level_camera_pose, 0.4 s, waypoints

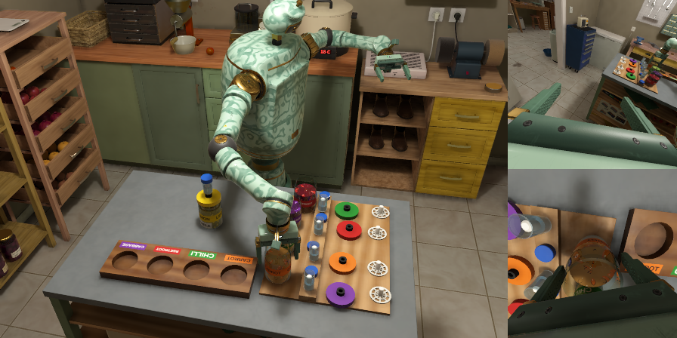R 38 1037 1001, 0 100 0, -99 0 -13, 101. L 578 859 1862, 13 34 -93, -99 -1 -14, 110. Base. Camera 1125, -2 58 82, 100 3 0
R510759500500600500401500487101 L645715716513534407401499486110 B500500500

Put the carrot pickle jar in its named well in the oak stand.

R510759500499600500401499488061
